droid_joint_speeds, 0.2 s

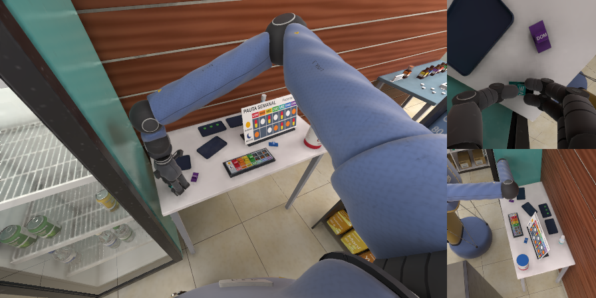R joints 96 10 -109 116 -71 -2 -28, 560 99 24, 0 0 -100, -74 -67 0, 9, tips 0 -17 158, 15 15 160, -15 15 160. Torso joints 644. Base. Camera 134 -19 686, 66 -14 -74, -21 -98 0

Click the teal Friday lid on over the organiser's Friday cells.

[0.01, 0.00, 0.01, 0.00, 0.00, 0.01, 0.00, 1.00, 0.000, 0.000, 0.000, 0.000, 0.000, 0.000, 0.000, 0.000, 0.000, 0.000, 0.000, 0.000, 0.00]
